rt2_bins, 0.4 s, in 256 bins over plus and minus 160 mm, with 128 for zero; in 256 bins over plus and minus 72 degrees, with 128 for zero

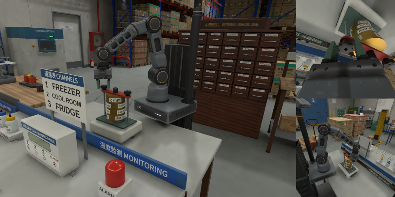R 393 -127 271, 0 0 -100, -77 64 0, 46. Base. Camera 956 799 546, -68 -67 -31, -71 70 3

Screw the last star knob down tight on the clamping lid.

0 128 128 128 128 128 134 255 128 128 128
